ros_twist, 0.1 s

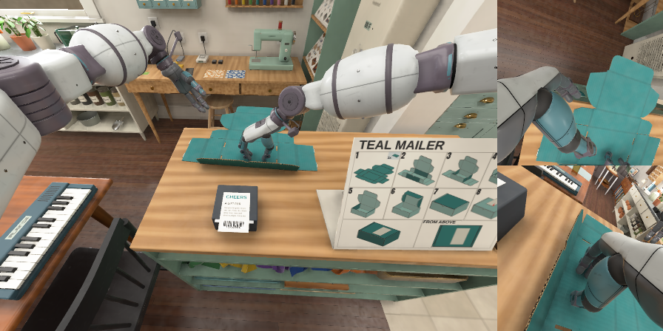R 693 -14 24, 0 -5 -100, 15 99 -5, 37, tips 22 29 153, 30 87 154, 5 87 154. L 904 212 135, -48 -75 -45, -52 -18 84, 98, tips 21 -1 153, 30 -118 155, 6 -121 154. Base. Head 2 49. Camera 206 2 520, 66 2 -75, 3 -100 0

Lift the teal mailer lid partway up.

right_twist: {linear: {x: 0.000, y: 0.000, z: 0.000}, angular: {x: 0.00, y: 0.00, z: 0.00}}
right_gripper: {position: 0.049}
right_thumb: {thumb_x: 0.000, thumb_y: 0.000, thumb_z: 0.000}
right_index: {index_x: 0.000, index_y: 0.000, index_z: 0.000}
right_middle: {middle_x: 0.000, middle_y: 0.000, middle_z: 0.000}
left_twist: {linear: {x: 0.023, y: -0.014, z: -0.035}, angular: {x: 0.29, y: 0.08, z: 0.58}}
left_gripper: {position: 0.080}
left_thumb: {thumb_x: 0.005, thumb_y: -0.034, thumb_z: 0.001}
left_index: {index_x: 0.000, index_y: 0.034, index_z: 0.005}
left_middle: {middle_x: 0.000, middle_y: 0.035, middle_z: 0.000}
cmd_vel: {linear: {x: 0.000, y: 0.000}, angular: {z: 0.00}}
head: {pan: 0.00, tilt: 0.00}
